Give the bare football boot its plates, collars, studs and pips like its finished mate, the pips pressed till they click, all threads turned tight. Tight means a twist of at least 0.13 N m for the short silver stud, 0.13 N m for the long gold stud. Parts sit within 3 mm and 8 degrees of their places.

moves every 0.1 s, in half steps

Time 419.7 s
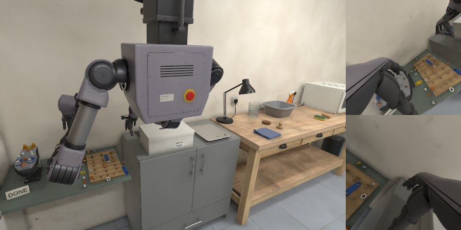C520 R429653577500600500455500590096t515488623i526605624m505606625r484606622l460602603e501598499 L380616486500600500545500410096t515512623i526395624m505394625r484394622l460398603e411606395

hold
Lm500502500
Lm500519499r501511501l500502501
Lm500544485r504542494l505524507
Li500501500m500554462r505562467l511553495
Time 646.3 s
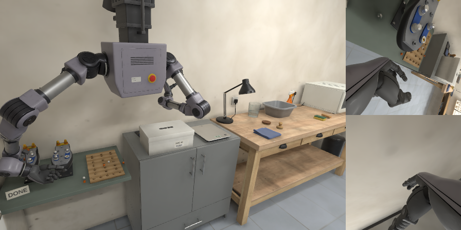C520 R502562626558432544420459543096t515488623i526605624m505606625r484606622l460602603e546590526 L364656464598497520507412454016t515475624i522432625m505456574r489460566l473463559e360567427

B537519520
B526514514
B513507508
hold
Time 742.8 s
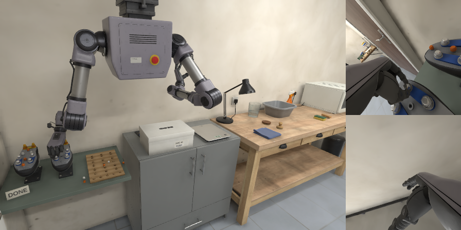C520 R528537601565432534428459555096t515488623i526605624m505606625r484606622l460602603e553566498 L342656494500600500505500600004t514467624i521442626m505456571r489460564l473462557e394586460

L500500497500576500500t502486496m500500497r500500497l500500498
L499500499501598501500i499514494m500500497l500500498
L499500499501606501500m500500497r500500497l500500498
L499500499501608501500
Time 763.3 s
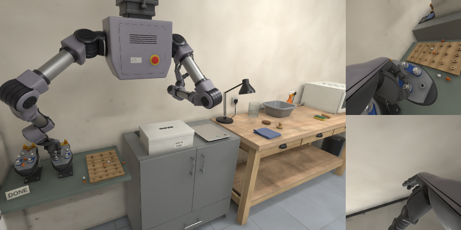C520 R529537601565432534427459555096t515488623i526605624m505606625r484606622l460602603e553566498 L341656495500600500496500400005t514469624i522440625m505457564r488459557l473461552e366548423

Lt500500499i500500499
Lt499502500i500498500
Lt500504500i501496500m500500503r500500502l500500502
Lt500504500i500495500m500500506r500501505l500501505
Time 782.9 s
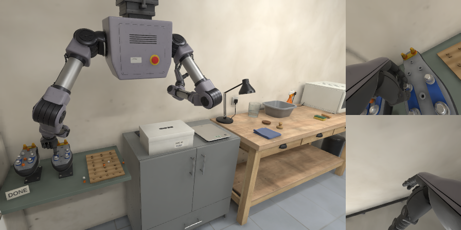C520 R529537601565432534428459555096t515488623i526605624m505606625r484606622l460602603e553566498 L333656506501600499569499428011t515472624i522435626m505456574r489460566l473463559e388568429

L501502499500396503500
L501500499500392503500
L501500499499394501500
L501500499499392501500
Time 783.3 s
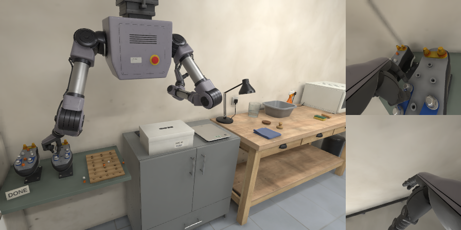C520 R529537601565432534428459555096t515488623i526605624m505606625r484606622l460602603e553566498 L334656506501600500600499496011t515472624i522435626m505456574r489460566l473463559e401578441

L503500500499390501500
L504500501497390500500
L504498501497390500500
L503498503499392499500
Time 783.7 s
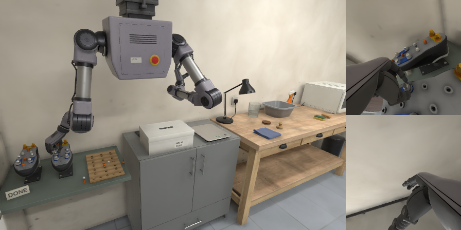C520 R529537601565432534428459555096t515488623i526605624m505606625r484606622l460602603e553566498 L334656506500600501572499570011t515472624i522435626m505456574r489460566l473463559e401587460

L503500503499392499500
L501498501497390497500
L501498501497416497500
L500496500496456499500
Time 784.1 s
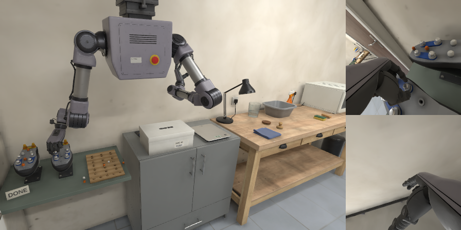C520 R528537601565432534427459555096t515488623i526605624m505606625r484606622l460602603e553566498 L335656507500600501507499600011t515472624i522435626m505456574r489460566l473463559e390588473

hold
hold
hold
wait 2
Lt501497500i500504500
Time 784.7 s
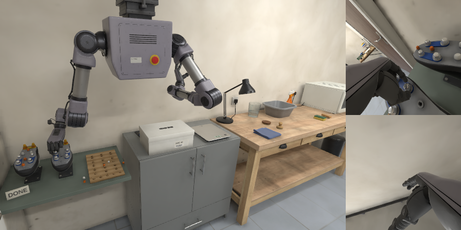C520 R529537601565432534428459555096t515488623i526605624m505606625r484606622l460602603e553566498 L335656506500600500502500600011t515472624i522435626m505456574r489460566l473463559e388588474

Lt500496500i499505500
Lt500496500i499506500
L499502499500502500500t500496500i499506500
Lt500501500
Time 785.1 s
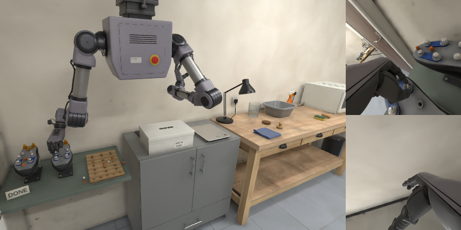C520 R529537601565432534428459555096t515488623i526605624m505606625r484606622l460602603e553566498 L335656506500600500502500600005t515468624i522440626m505456574r489460566l473463559e388588474

L501500499500506500500t501496499i500505498r500500499
L501500499500530500500t501489497i499510496m500500497r500500497l500500498
L500502500501556499500t502485495i499513494
L499502499501580499500m500500497r500500497l500500497
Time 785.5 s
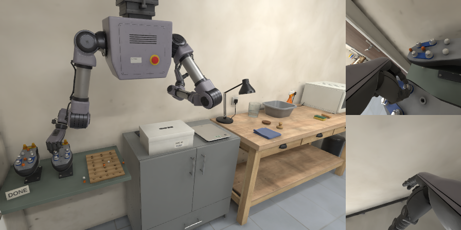C520 R529537601565432534428459555096t515488623i526605624m505606625r484606622l460602603e553566498 L335656506501600500523500597003t514467624i521442625m505456572r489460564l473463558e392588471

L499500499501598501500t502485496i499514495m500500497r500500497
L500500497501606501500m500500497l500500498
L499500499501608501500m500500497r500500497l500500498
L499502499501608501500
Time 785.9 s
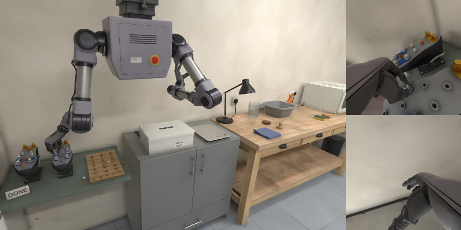C520 R529537601565432534428459555096t515488623i526605624m505606625r484606622l460602603e553566498 L334656506501600500588500548003t514467624i521443626m505456568r489460560l473463555e402585457

L499502499501604501500m500500497r500499497l500499498
L499500499500606500500
L497502500500606500500m500500497r500499498l500499498
L497502500501606499500
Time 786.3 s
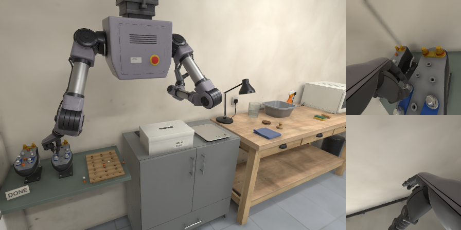C520 R529537601565432534427459555096t515488623i526605624m505606625r484606622l460602603e553566498 L333656506500600499596500473003t514467624i521443626m505456564r488458557l473462552e400577439

L499500499501606499500
L500500500503596500500m500499499r500499499l500499499
L499502501503588500500
L497502500501582499500
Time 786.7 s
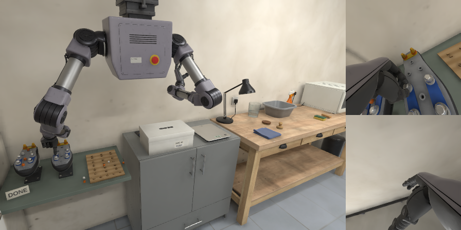C520 R529537601565432534427459555096t515488623i526605624m505606625r484606622l460602603e553566498 L333656507500600500557500418003t514467624i521443626m505455563r488457556l472461551e387567429

L497500500500576500500
L497502500499574499500
L499502501499574499500
L499502501499574499500
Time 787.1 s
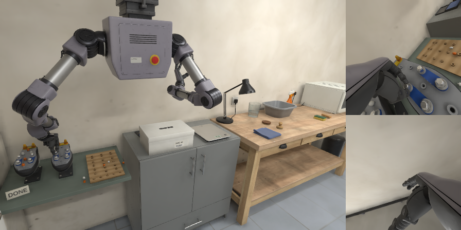C520 R529537601565432534428459555096t515488623i526605624m505606625r484606622l460602603e553566498 L333656507499600499506499400003t514467624i521442626m505455563r488457556l472461551e371559429

L500502500499574499500
L500502500500584497500
L500502503500598497500
L500500503500606497500
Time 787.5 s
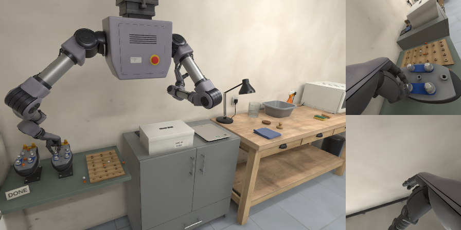C520 R529537601565432534428459555096t515488623i526605624m505606625r484606622l460602603e553566498 L334656507499600500444499417003t514467624i521442626m505455563r488457556l472461551e358558437

L501500501499606499500
L501502501499606499500
L501502501499604499500
L501502501499604499500
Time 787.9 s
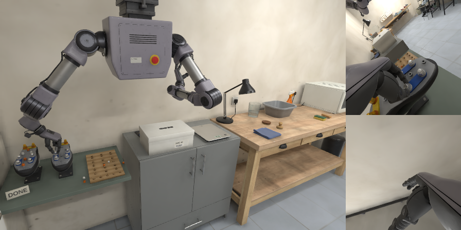C520 R529537601565432534428459555096t515488623i526605624m505606625r484606622l460602603e553566498 L334656507500600501402500480003t514466624i521442626m505455563r488457556l472461551e358569453

L501502501497606500500
L503502500497606500500
L503502500499604501500
L501500501497578500500
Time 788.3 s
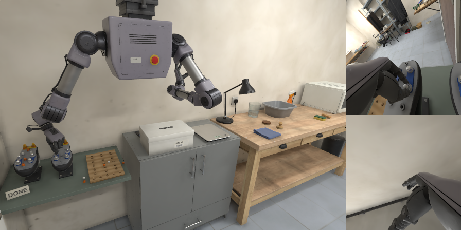C520 R529537601565432534428459555096t515488623i526605624m505606625r484606622l460602603e553566498 L335656507500600501414499552003t514466624i521442626m505455563r488457556l472461551e366579469

L501500501497534500500
hold
hold
Lt504488496i499513495l500499499
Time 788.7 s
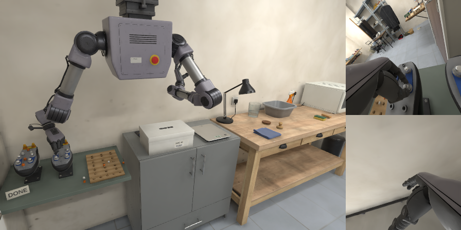C520 R529537601565432534428459555096t515488623i526605624m505606625r484606622l460602603e553566498 L335656507500600500418500558003t514466624i521442626m505455563r488457556l472461551e369581472

L501500501500498500500t502494499i500506498l500499500
L500500503500486500500t499500500i500499500l500501500
L500502503500470500500t499500500l500501501
L499502501501438501500t500501500
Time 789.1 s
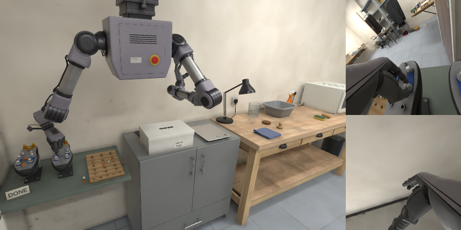C520 R529537601565432534427459555096t515488623i526605624m505606625r484606622l460602603e553566498 L335656508500600500410500544005t513468625i522440626m505455563r488457556l472461551e367580471

L499502501501408501500i500500499
L496500499500394500500t500502500i500499500
L496498501501392499500t501505499i501495499m500500502r500501502l500500501
L497498500501390499500t502506499i501494499m500501505r500501505l500501504
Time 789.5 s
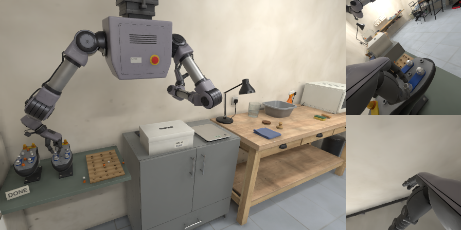C520 R529537601565432534427459555096t515488623i526605624m505606625r484606622l460602603e553566498 L334656508499600499405499470011t514471624i522436626m505455564r488458557l472461552e360571456

L496498499503388500500t501503500i500496500m500500506r500501505l500501505
L497500497503392500500t501500500i500499500m500500506r500501506l500501505
L497500497503392500500i500501500m500500505r500501505l500501504
L499500496503396500500m500501504r500501504
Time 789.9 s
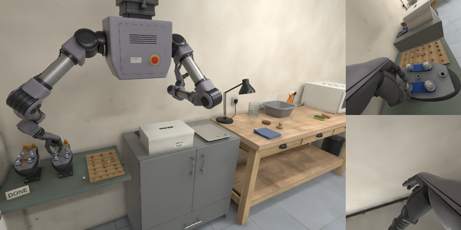C520 R529537601565432534427459555096t515488623i526605624m505606625r484606622l460602603e553566498 L333656507500600499455499411013t515473624i522434625m505456572r489460565l473462559e358559439

L499502496501404501500m500501503
L500500497501414501500
L501500499503420503500
L500500500503426503500
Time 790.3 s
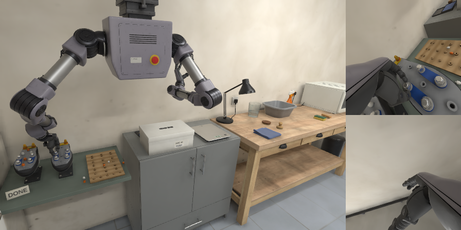C520 R529537601565432534428459555096t515488623i526605624m505606625r484606622l460602603e553566498 L333656507500600499515499401012t515473624i522434625m505457574r489460566l473463559e369559429

L501500501501428501500
L501498499501426501500
L503500497500424503500
L503502497500418503500
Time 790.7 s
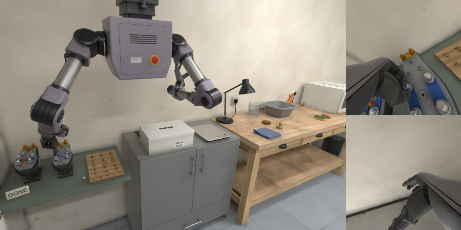C520 R529537601565432534428459555096t515488623i526605624m505606625r484606622l460602603e553566498 L333656506501600499565499424012t515473624i522434625m505457574r489460566l473463559e385566429

L501502499500406503500
L501500499500398503500
L501500499500392503500
L503500500499394501500
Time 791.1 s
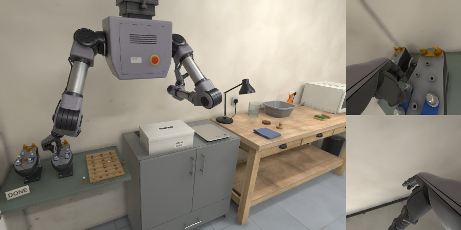C520 R529537601565432534428459555096t515488623i526605624m505606625r484606622l460602603e553566498 L334656506501600501599499488012t515473624i522434625m505457574r489460566l473463559e399576437

L503500500497390500500
L503500500497390500500
L503500500497388500500
L504498501497390500500
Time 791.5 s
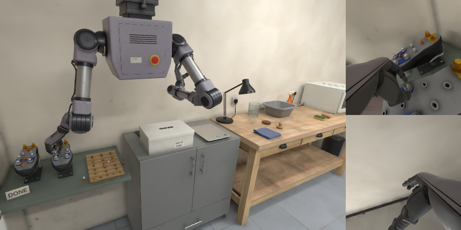C520 R529537601565432534428459555096t515488623i526605624m505606625r484606622l460602603e553566498 L334657506501600501577499563012t515473624i522434625m505457574r489460566l473463559e402585456

L503498503497392500500
L503500503497390500500
L500498503496392499500
L500498503497418497500
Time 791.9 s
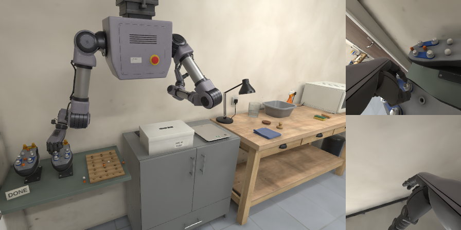C520 R529537601565432534427459555096t515488623i526605624m505606625r484606622l460602603e553566498 L335656507499600501511499599012t515473624i522434625m505457574r489460566l473463559e392588472

L500496500499462499500
L503500497499490499500
hold
hold
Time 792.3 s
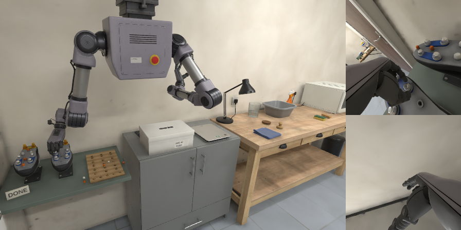C520 R529537601565432534427459555096t515488623i526605624m505606625r484606622l460602603e553566498 L335656507500600500502500600012t515473624i522434625m505457574r489460566l473463559e389588474

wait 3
Li500501500
Lt500497500i500504500
hold
L500500500500502500500t500497500i500504500
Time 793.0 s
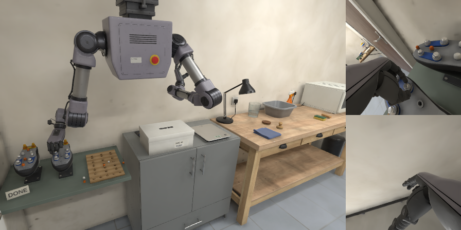C520 R529537601565432534428459555096t515488623i526605624m505606625r484606622l460602603e553566498 L335656506500600500502500600008t515470624i522438625m505457574r489460566l473463559e388588474

Lt500497500i500504500
L500500500500506500500t500497500i500504500
L499500499500528500500t500497500i500501500
L500500497500556500500t500499500i500503499
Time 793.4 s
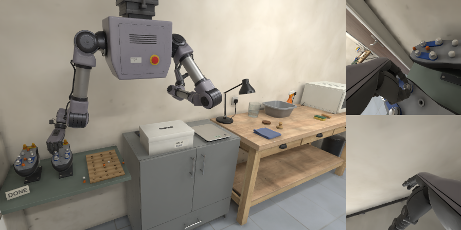C520 R529537601565432534428459555096t515488623i526605624m505606625r484606622l460602603e553566498 L334656506500600500517500599005t515468624i522440626m505457574r489460566l473463559e390588473

L501500499500582500500t501494498i500508497m500500498r500500499l500500499
L500500497500598500500t501488496i499513495m500500497r500500497l500500497
L499500499501604501500t501487496i499513495m500500497
L499500499501608501500i499513495m500500497r500500497l500500498
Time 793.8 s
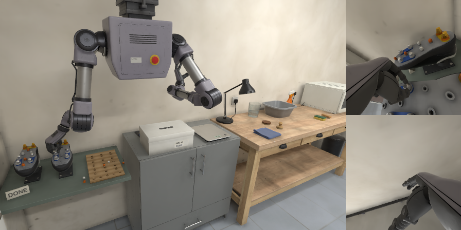C520 R529537601565432534428459555096t515488623i526605624m505606625r484606622l460602603e553566498 L334656506501600500577500564003t515467624i521442625m505457571r489460563l473463556e400587461

L497500500501606501500m500500497r500500497l500500498
L497500500501606501500m500500497l500500498
L497500500501608501500m500500497r500500497l500500498
L497500500500608500500
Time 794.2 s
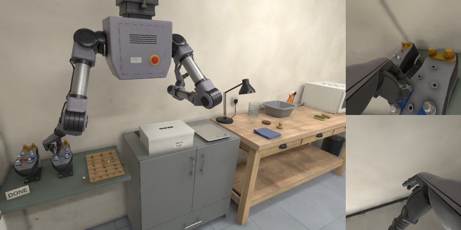C520 R529537601565432534427459555096t515488623i526605624m505606625r484606622l460602603e553566498 L334656506500600499600500491003t514467624i521442625m505457567r489460559l473463554e402579443

L497500500501608499500m500500497r500499497l500499498
L499500501501604499500
L499500501503594500500
L499500501503584500500t503487496m500499498r500499499l500499499
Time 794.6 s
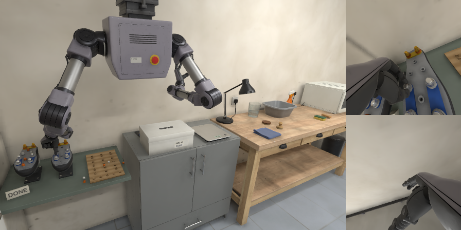C520 R529537601565432534427459555096t515488623i526605624m505606625r484606622l460602603e553566498 L333656506499600499568500427003t514467624i521442625m505457565r488459557l473462552e390569431

L499500501501578499500
L497500500501574499500
L499500501500572497500m500499499r500499499l500499499
L499500501499574499500
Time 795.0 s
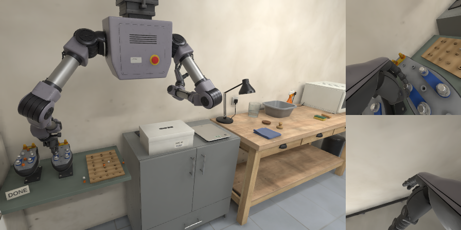C520 R529537601565432534427459555096t515488623i526605624m505606625r484606622l460602603e553566498 L333656507499600499520500402004t515467624i521442625m505455563r488458556l472460551e375561428

L499500501499574499500
L500500500499576499500
L501500501500584497500
L501500501500596497500
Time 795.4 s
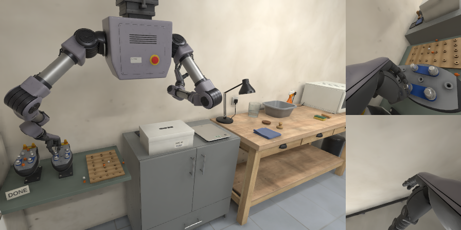C520 R529537601565432534428459555096t515488623i526605624m505606625r484606622l460602603e553566498 L333656507499600500462499407004t515467624i521442625m505455562r488457556l472460551e361557434

L501500501500580497500
L500500503500538497500
hold
hold
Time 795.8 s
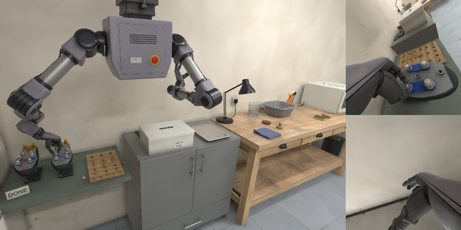C520 R529537601565432534428459555096t515488623i526605624m505606625r484606622l460602603e553566498 L334656507500600500439500420004t516467624i521442625m505455562r488457556l472460551e358560440

L500500500t500488496i499512496
Lt500494498i499506498
L500500500500496500500t501500500i500500499
L499500501500486500500t500501500i500499500
L499500499500470500500
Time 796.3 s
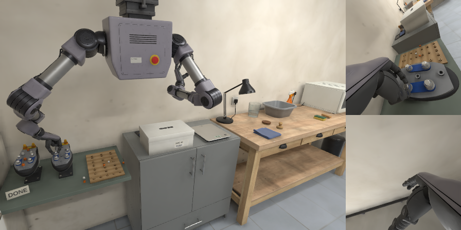C520 R529537601565432534428459555096t515488623i526605624m505606625r484606622l460602603e553566498 L333656508500600500443500418006t516469624i522441625m505455562r488457556l472460551e358559439

L499500499500442500500t500501500i500499500
L499502496499418501500t500501500i500499500
L500502497500416500500t500503500i500497500
L501500499501422501500t500502500
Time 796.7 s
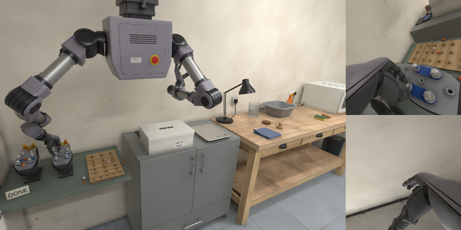C520 R529537601565432534427459555096t515488623i526605624m505606625r484606622l460602603e553566498 L333657507500600499490499400009t516470624i522438625m505455562r488457556l472460551e364557431

L499500499501424501500
L501500499501428501500m500500501r500500501
L501500499501426501500i500499500m500501505r500502505l500501504
L501500499500426503500i500498500m500501506r500503506
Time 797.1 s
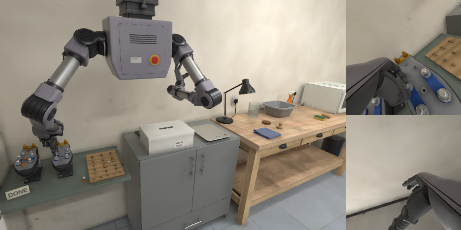C520 R529537601565432534428459555096t515488623i526605624m505606625r484606622l460602603e553566498 L333656506501600499544499410011t516471624i522437625m505455564r488458557l472460552e380564428

L501502499500420503500t499501500m500500506r500502506l500501505
L501502501500414503500m500500506r500500505l500501504
L503502500500408503500m500501505r500500504l500501504
L501500499499402501500
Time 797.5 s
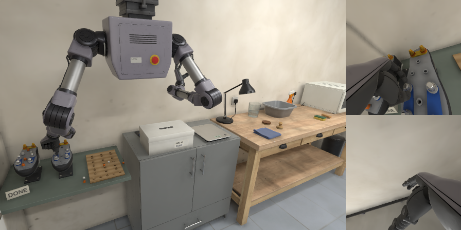C520 R529537601565432534428459555096t515488623i526605624m505606625r484606622l460602603e553566498 L334656506501600500588499452012t515472624i522435625m505456572r489460565l473462558e394572433

L501500499499422501500m500500502
L500500500500462503500m500500501
L499500499499488501500
hold
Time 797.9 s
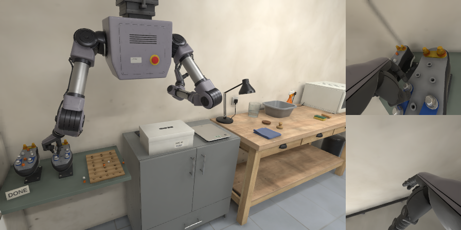C520 R529537601565432534428459555096t515488623i526605624m505606625r484606622l460602603e553566498 L334656506500600500599500486012t515472624i522435625m505457574r489460566l473462559e400577439

hold
hold
L501500499500496500500t500501500i500499500
L500500500500478500500t500497500i500503500
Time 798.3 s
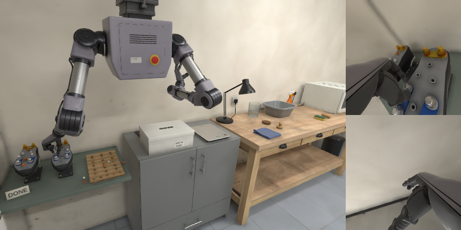C520 R529537601565432534428459555096t515488623i526605624m505606625r484606622l460602603e553566498 L334656506500600500599500487012t515472624i522435625m505457574r489460566l473462559e400577440

L500500500500460500500
L500500500500470500500t500496500i499504500
L500500500500488500500t500497500i500504500
Lt500497500i500504500
